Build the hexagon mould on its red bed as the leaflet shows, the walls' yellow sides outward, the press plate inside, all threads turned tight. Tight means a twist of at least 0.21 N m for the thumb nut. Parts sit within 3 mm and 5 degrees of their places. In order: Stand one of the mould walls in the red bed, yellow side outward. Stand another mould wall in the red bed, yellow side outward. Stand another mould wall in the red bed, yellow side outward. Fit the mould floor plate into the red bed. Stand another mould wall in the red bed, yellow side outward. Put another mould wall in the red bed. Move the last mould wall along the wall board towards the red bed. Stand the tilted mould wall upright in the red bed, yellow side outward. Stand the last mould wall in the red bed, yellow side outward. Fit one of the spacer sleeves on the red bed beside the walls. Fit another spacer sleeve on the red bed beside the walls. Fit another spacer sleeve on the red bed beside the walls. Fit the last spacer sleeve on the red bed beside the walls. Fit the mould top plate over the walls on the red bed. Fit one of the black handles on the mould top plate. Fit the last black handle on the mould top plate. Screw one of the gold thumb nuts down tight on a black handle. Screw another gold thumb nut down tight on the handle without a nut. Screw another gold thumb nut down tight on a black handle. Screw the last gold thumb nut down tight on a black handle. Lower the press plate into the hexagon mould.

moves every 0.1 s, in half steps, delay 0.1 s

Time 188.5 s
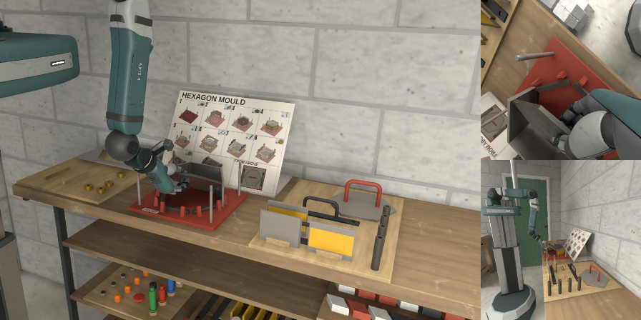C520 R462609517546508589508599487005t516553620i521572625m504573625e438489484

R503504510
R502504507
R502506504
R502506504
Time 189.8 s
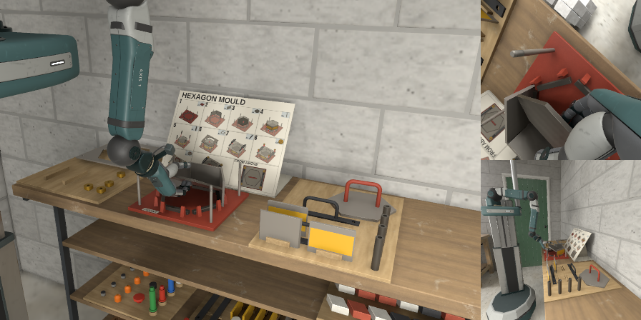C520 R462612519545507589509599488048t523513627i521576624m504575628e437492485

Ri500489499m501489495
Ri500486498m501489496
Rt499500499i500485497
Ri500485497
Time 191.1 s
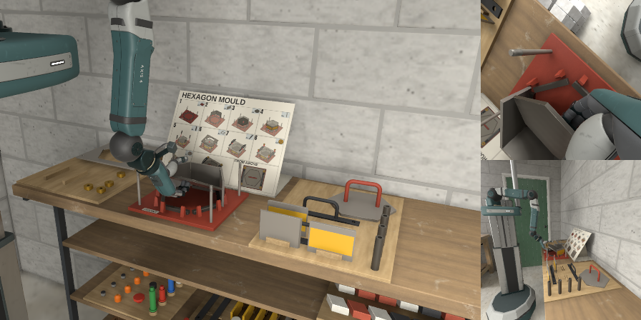C520 R462614519544517588504598479056t515502625i521575624m505570625e437488485

R497494498474500518500i500496500
R496488495471500518500
R496486492470500520500i499495498
R496486489469502521500i499493498
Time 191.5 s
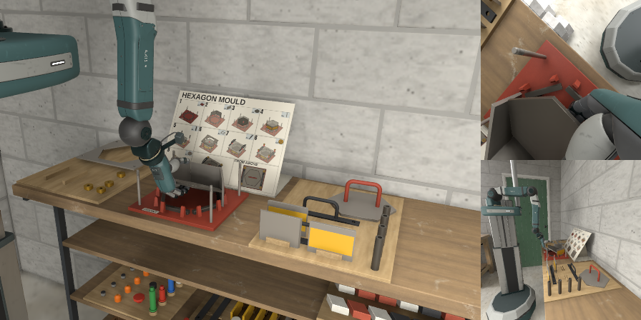C520 R462614518541538583492592462057t515502625i521574625m505572626e437478484

R496488489467502523500i500492497
R496490492469500521500i500492498
R496492492471500518500i501493499
R497500490475500516500i501496500
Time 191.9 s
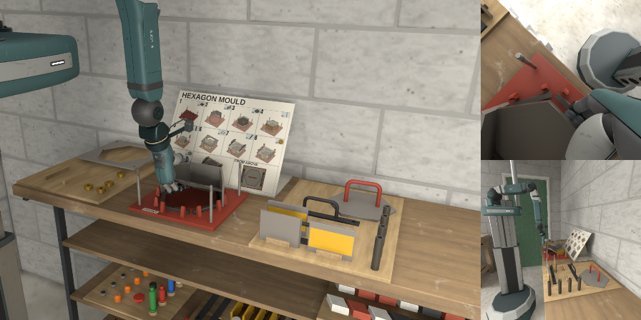C520 R461613516535560572480580443052t515502625i521569623m505568625e437472483

R498508493476500515500i501499501
R498522493475500516500i500502502
R499530494474500518500i499504502
R500532497475500516500i498505501
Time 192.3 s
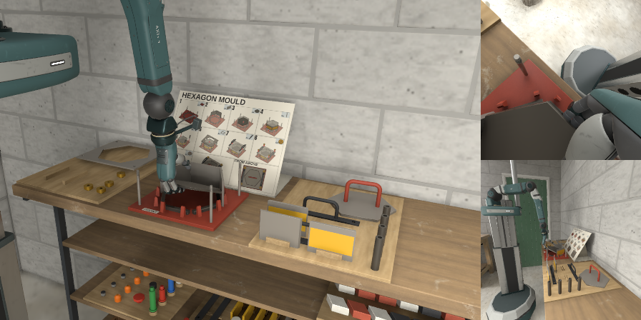C520 R461617515527575561472567431053t515502625i522571625m505568625e437475483

R500530500476500515500i498503499
R500526500479500514500i498499498
R503522500480500513500i499496498
R503516500484500511500
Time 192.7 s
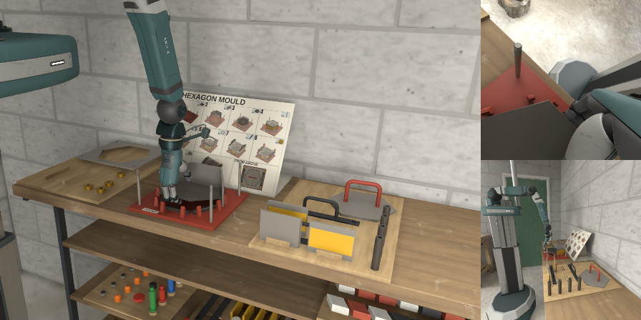C520 R460624514519586548465552422055t515502625i519576624m505566624e438484484

R501512498486500509500
R498506496491500506500
R496504489495500504500
R494500485i500498499
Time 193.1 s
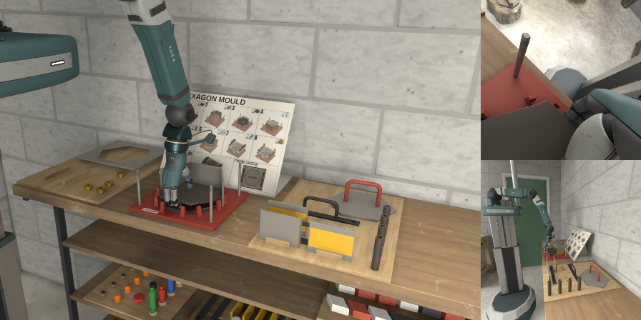C520 R460627514514590541463543418053t515502625i519573624m505565624e438488484

R493500482
R492502481i500501500m500497498
R492502481
R492500481500500500500i500504501m500497499
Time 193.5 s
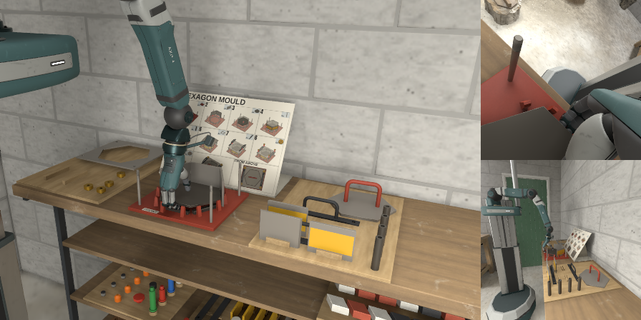C520 R459628511514590541463543418051t515502625i519569622m505565624e438487484

R492498481504500498500i500502500
R492492481505500496500m500496498
R493492482505500496500
R497496488504500498500
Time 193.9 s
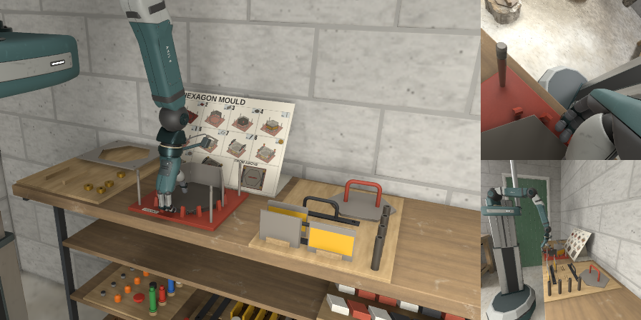C520 R457627507515589543463546419051t515502625i519572623m505563623e439484483

Rt500499500
R498500499
hold
hold
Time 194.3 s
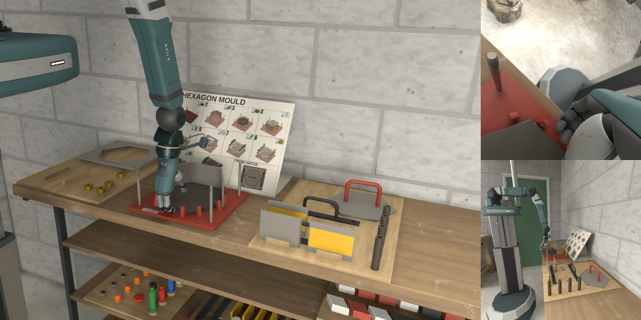C520 R457627506516588544464547419051t515501625i519572623m505562622e439484483

hold
R498486496
R498470493
R497450490
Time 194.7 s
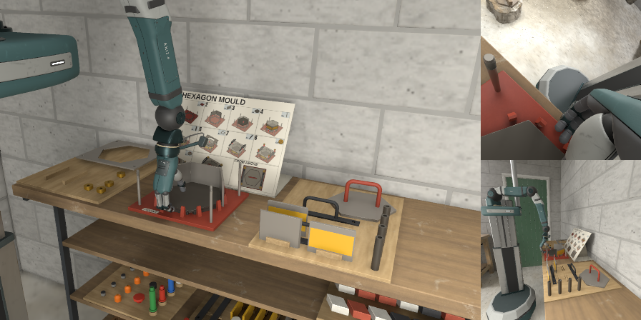C520 R457624505516588544464547420051t515501625i519572623m505562622e439481483

R497436490
R496418495
R498408499
R500412500
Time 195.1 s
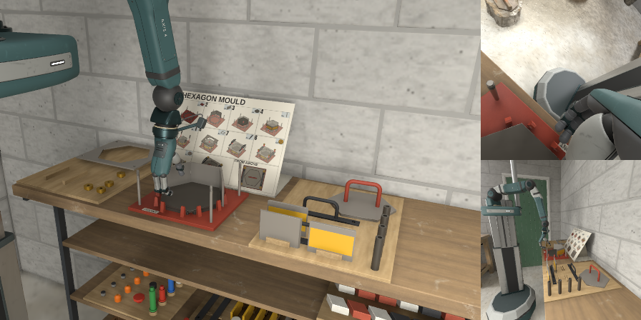C520 R456609504516588545464547420051t515501625i519572623m505562622e437466481

R500422500
R500442500
R500462500
R500482500
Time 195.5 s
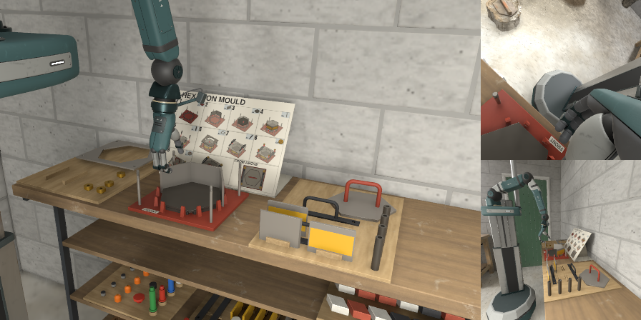C520 R456596504516588544464547420051t515501625i519572623m505562622e435455477

hold
hold
hold
B500500499
B498500489
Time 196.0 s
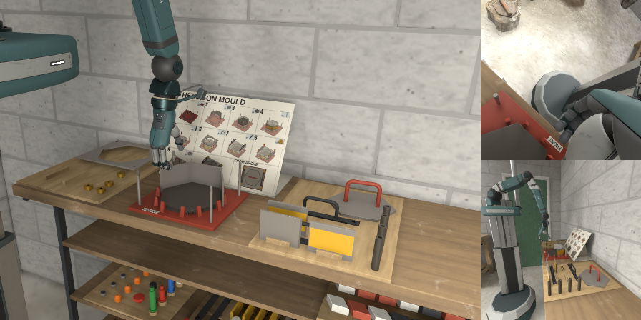C520 R456595504516588544464547419051t515501625i519572623m505562622e435454477

B494500472
R501498498 B490500453
R501498496 B487501441
B486501437
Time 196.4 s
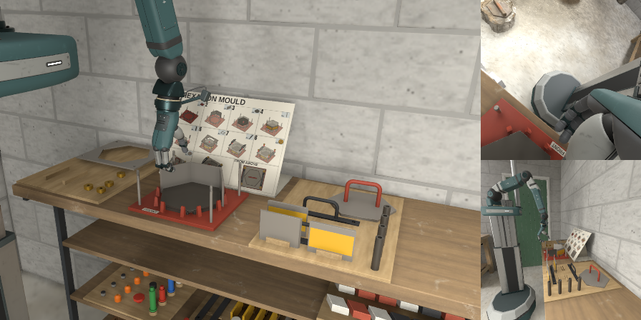C520 R461595498520588543457547423051t515501625i519572623m505562622e438454471

R501500498 B487501442
B491500455
B495500473
R499500502 B502500495
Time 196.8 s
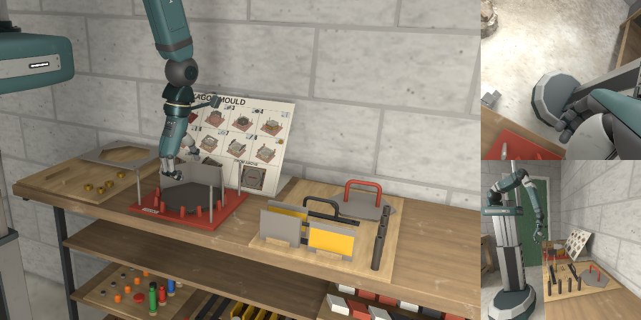C520 R468595485526588539446547430051t515501625i519572623m505562622e441454464

B515500517
B532501536
R503500500 B547502552
B555503561
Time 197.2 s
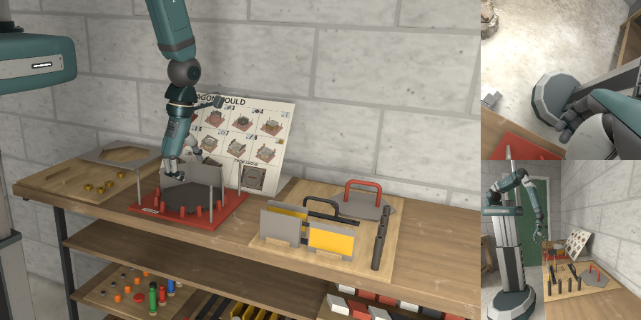C520 R471595487524588541450547427051t515501625i519572623m505562622e447454464

R502500501 B557503564
B553503558
B543502547
R498500499 B528501530
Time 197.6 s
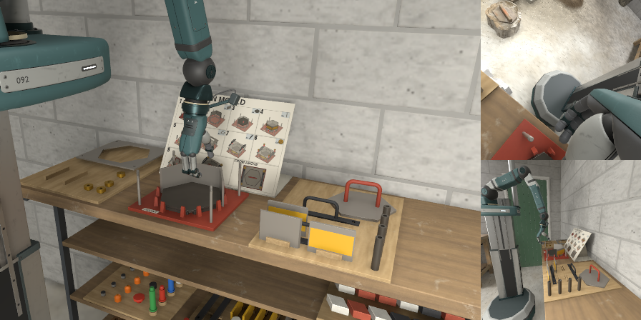C520 R478595494516588544463547420051t515501625i519572623m505562622e457454467

R500500497
hold
hold
hold
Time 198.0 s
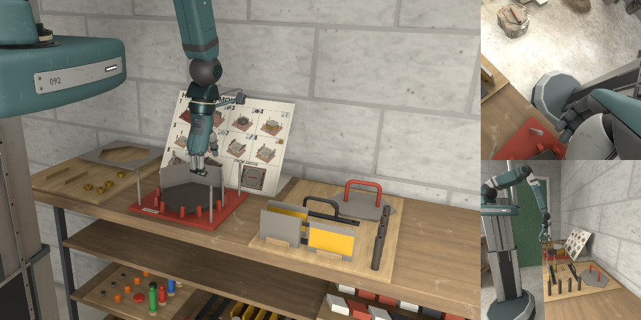C520 R479595495515588545466547419051t515501625i519572623m505562622e459454468

hold
hold
hold
hold
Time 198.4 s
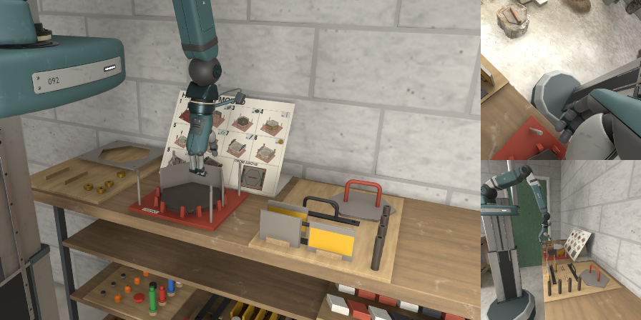C520 R480595495515588545466547419051t515501625i519572623m505562622e459454467

Rt509504501i500505501m500502501
Rt538525498i501523501m500511504
Rt555552483i504549492m500547506
Rt546573464i507561476m500576489
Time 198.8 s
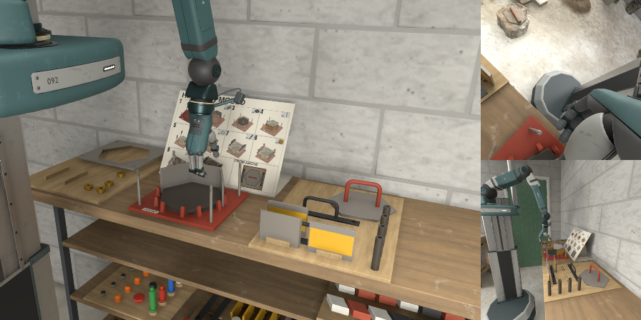C520 R480595495515588545466547419050t540513625i520587624m505570625e459454468

Rt508578454i506542478m499570479
Rt485557463i503520485
Rt485526482i501508493
Rt490507497i500499500m500502498
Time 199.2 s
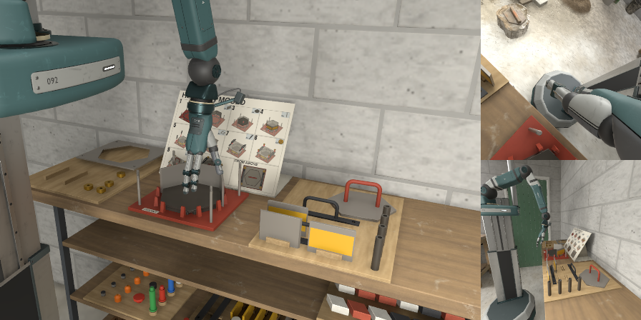C520 R480595495515588545466547419029t564599576i526639602m504647609e459454468

Rt498500501i499479511m500487508
Rt501497503i497455512m500463513
Rt504495504i497452503m500447505
Rt505495503i498466495m500456496
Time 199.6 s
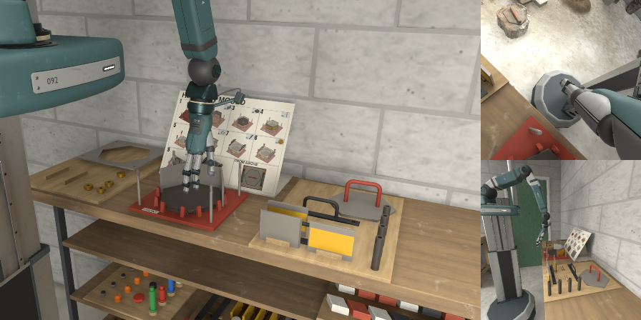C520 R480595495515588545466547419000t560600577i524607613m504621620e459454468

Ri500484494m500476493
Rt502498501i500494497
Ri500496498m500495497
Rt500500501i499491496m500489494
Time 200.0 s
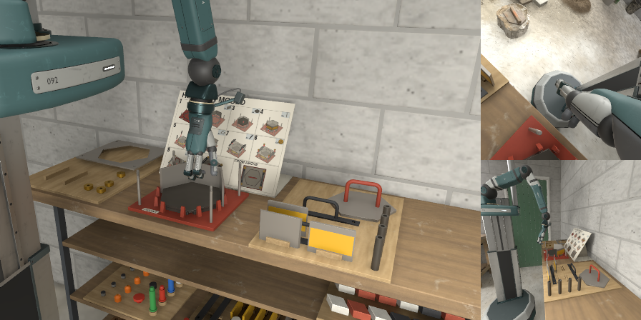C520 R480595495515588545466547419000t565596579i523582606m504587613e459454468

R509500494i500493494m500491493
R521500489503500500500t498501500i500493495m500492495
R542502481506498499500i500493496m500493496
R557502475507498498500i500493496m501492495
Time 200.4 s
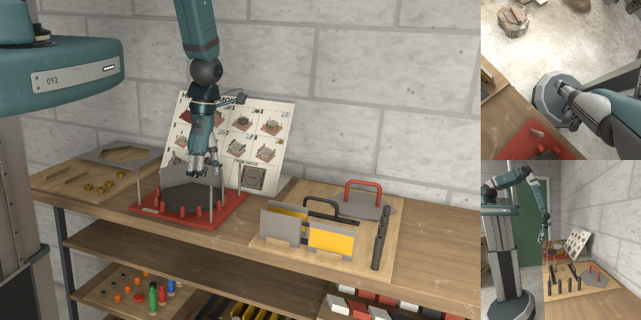C520 R482595494515588546466548419000t564596580i523573600m504576606e462454466

R547502478t501499500i500497499m500496499
R521500489
R503500500500500500500m500501502
hold
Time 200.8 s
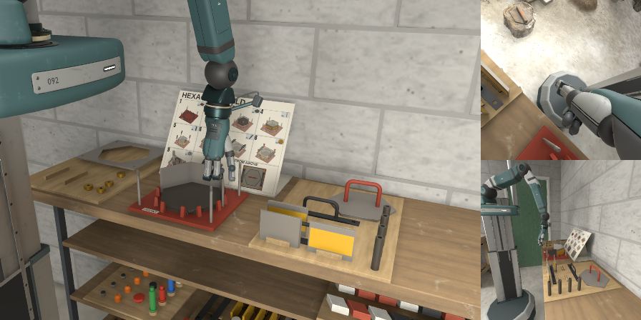C520 R490596490515586548467550420000t564596580i523569598m505571604e466455463

Rt503498500
Rt504490505
hold
Rt515481507
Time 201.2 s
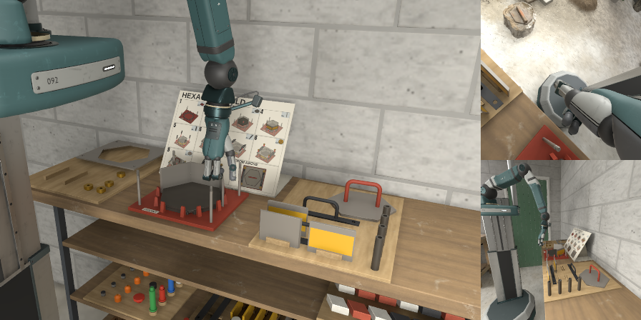C520 R490596491515586548467550420000t566590582i523569599m505571605e466455463

Rt526467507
Rt525466506
Rt518466503
Rt508470504
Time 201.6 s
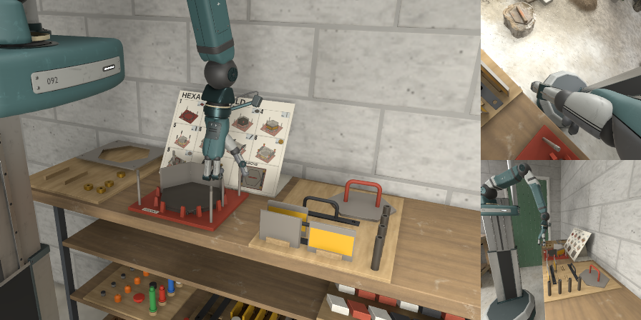C520 R490596491515586548467550420000t592557591i523569599m505571605e466455463

Rt502473506
Rt499474505
Rt495472505
Rt492470504
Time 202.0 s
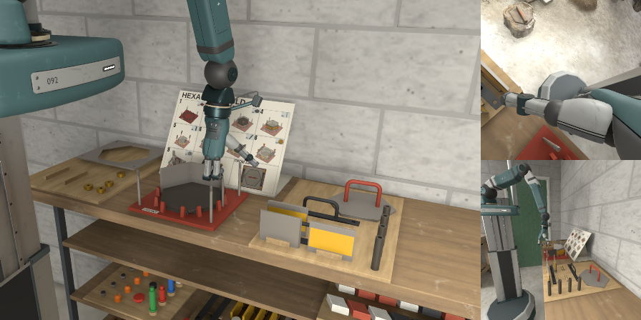C520 R490596491515586548467550420032t596523597i523569599m505571605e466455463

Rt492473503
Rt492482503
R527500488503498500500t490490505
R565502471507498498500t487494507
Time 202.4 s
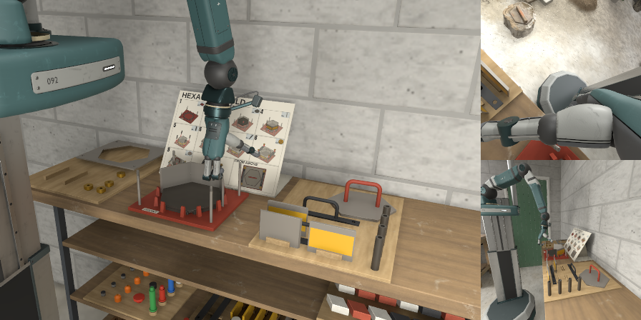C520 R490596491515586548467550420062t586493602i523569599m505571605e467455462

R590502458509498494500t486496508
R597502455509498494500t483496509
R593504457508496493500t481497509
R587510461508496493500t482498507
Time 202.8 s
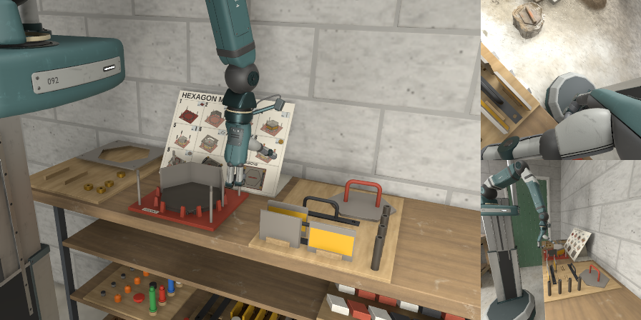C520 R508596483517583553470556423068t567487612i523569599m505571605e477457453

R574516468505498494500t482499506
R559524475504500495500t481500505
R542532481502500497500t480500504
R527540488502500497500t480500503
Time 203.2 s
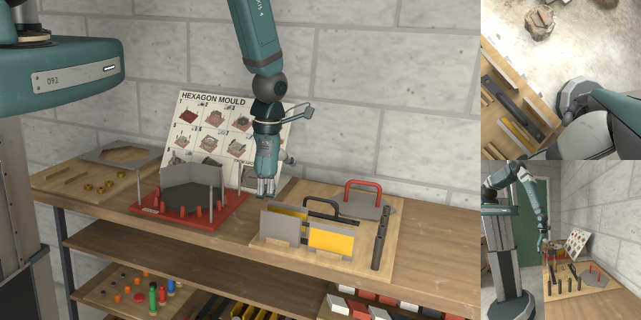C520 R523600476518581556473559424069t543486620i523569599m505571605e484463447

R513540492t480501502
R505534496t482501501
R501520498
hold
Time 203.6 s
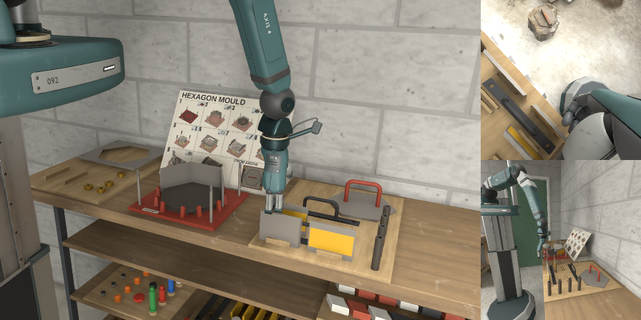C520 R526607475519580557474560424068t518487623i523569599m505571605e486469447

R500500500
R500500500
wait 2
Rt501505501
Rt499516502
Rt498528503
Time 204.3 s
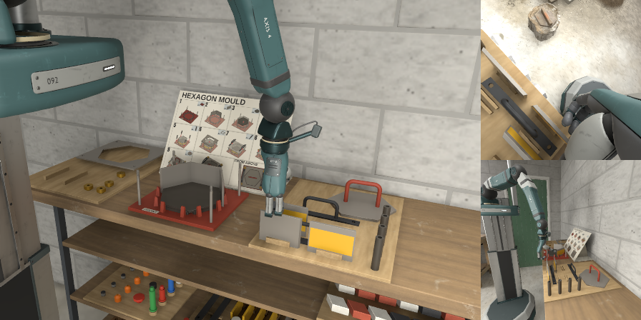C520 R525608475519580557474560424065t516490624i523569599m505571605e486469447

Rt498537501
Rt500532499
Rt502522498
hold
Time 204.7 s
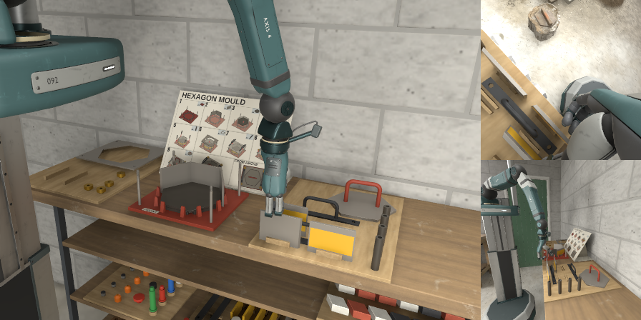C520 R525608475519580557474560424026t514529625i523569599m505571605e486469447

hold
Rt500502500
hold
hold
R500510500
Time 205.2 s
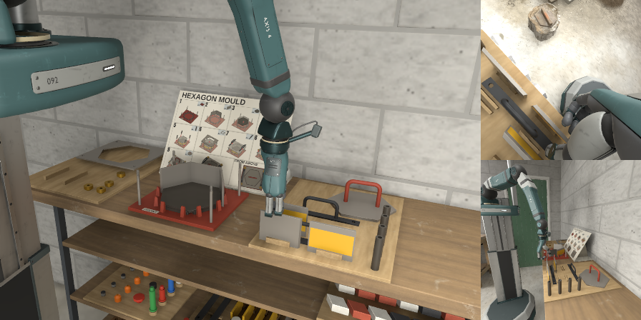C520 R525608475519580557474560424019t515536624i523569599m505571605e486469447

R502522501
R502534501
R502540501
R502540501
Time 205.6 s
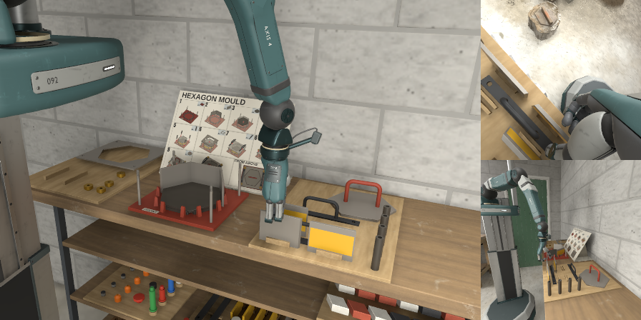C520 R526614475519580557474560424019t515537624i523569599m505571605e487475448

R499536502
R500528503
R502518504
R500508503
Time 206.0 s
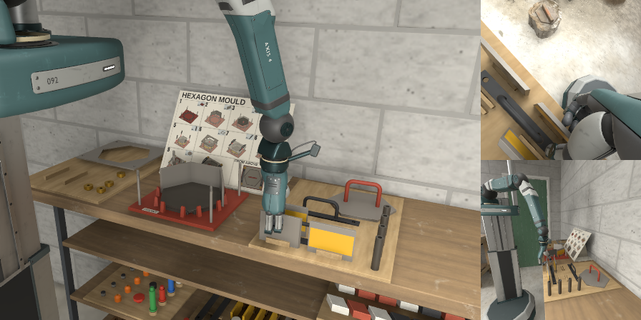C520 R526620476519580557474560424019t515537624i523569599m505571605e488481449

hold
hold
R500500500
Rt502511497
Rt503518493
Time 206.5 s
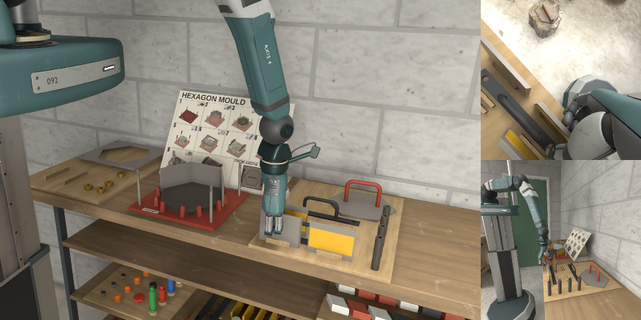C520 R526620476519580557474560424017t515539624i523569599m505571605e488482449

Rt503518492
Rt503517491
Rt504516490
Rt504515489
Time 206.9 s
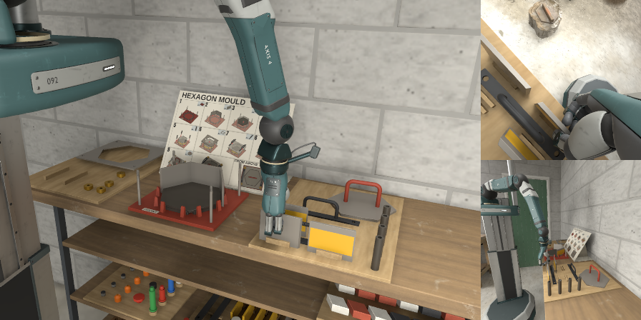C520 R526620476519580557474560424000t519557616i523569598m505572604e488482449

Rt504515489
hold
hold
Rt503513490m500498500
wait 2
R500488500
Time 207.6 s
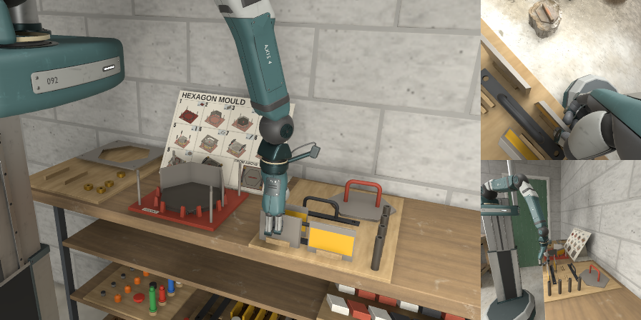C520 R526620476519580557474560424000t519558615i523570598m505573604e488481449

R500474500
R500458500
R500446497
R501432498
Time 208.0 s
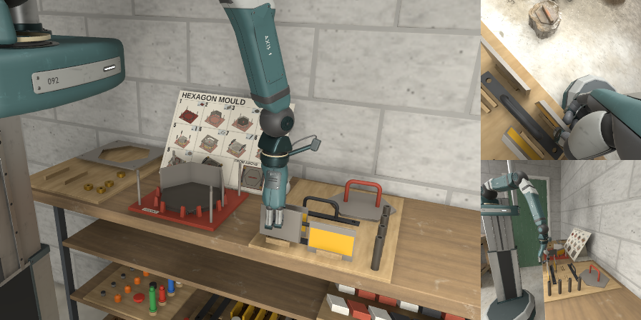C520 R526613476520580557474560424000t520558615i523571598m505573604e487475448

R500422500
R500422500
R500432500
R500448500
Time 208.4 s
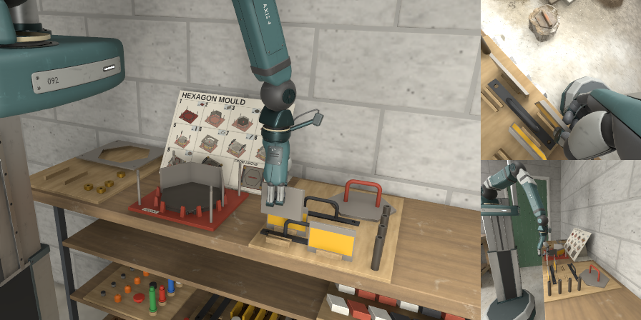C520 R526598476520580557474560425000t520558615i523571598m505573604e484462446

R500464500
R498482499
hold
hold
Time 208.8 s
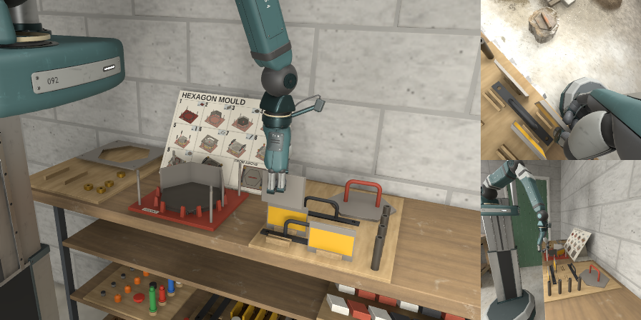C520 R526594476520580557474560424000t520558615i523571598m505573604e483458446

hold
R497482500500496500500
R492468504500494500500
R477464510500484500500
R460474517500474500500
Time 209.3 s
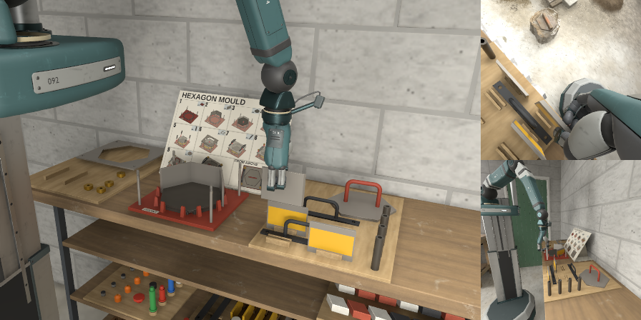C520 R525590477518580558477560424000t520558615i523571598m505573604e481454446

R444484528500460500500
R431492535499450502500
R420496542499444502500
R415498543500440500500
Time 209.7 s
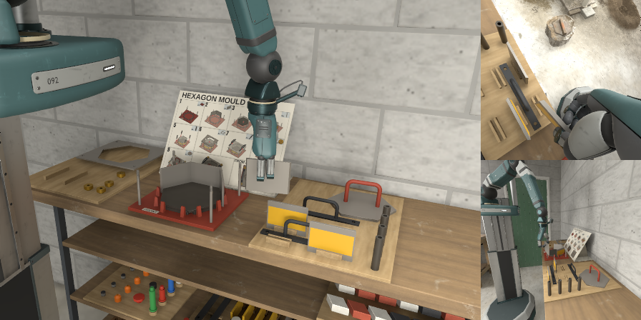C520 R512588483500580560500560420000t520558615i523571598m505573604e475450450

R412498544500438500500
R412498546500438500500
R412498546500438500500
R411498548500438500500
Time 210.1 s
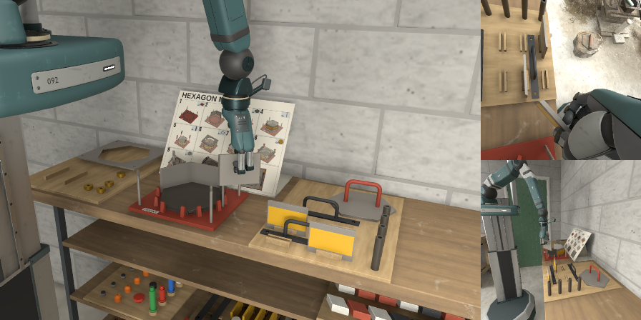C520 R493588493475580555534560428000t520558615i523571598m505573604e467448458

R411496548500438500500
R411496548500438500500
R411498548500438500500
R411498548500438500500
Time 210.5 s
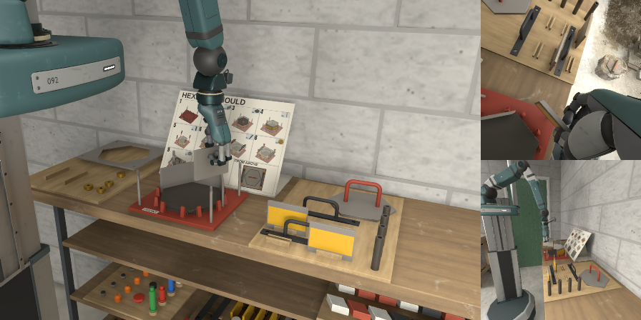C520 R474588502454580538562560449000t520558615i523571598m505573604e457448465

R410498550500438500500
R410496550500438500500
R410498550500438500500
R410498550500440500500
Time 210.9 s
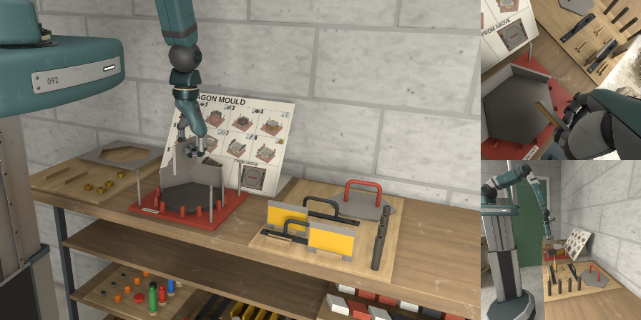C520 R455588512442580514577560481000t520558615i523571598m505573604e445449472

R418500546500446500500
R430502540500454500500
R447514527500464500500
R463528519500476500500
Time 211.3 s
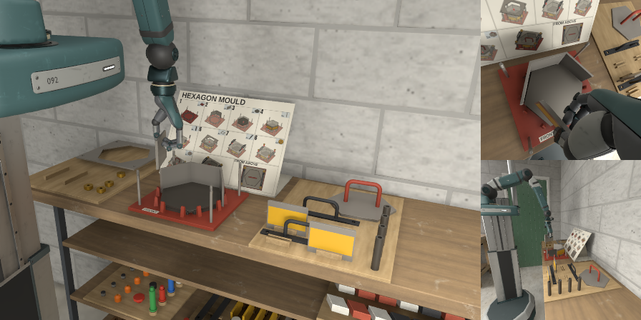C520 R439589520440580492579560510000t520558615i523571598m505573604e436452477

R482534511503486500500
R494530505
R500518500
R500506500500500500500
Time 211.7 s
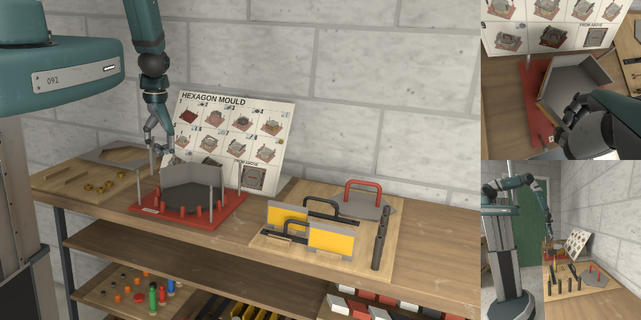C520 R435595522441580487578560517000t520558615i523571598m505573604e434458480

hold
hold
R501510498
R504526498
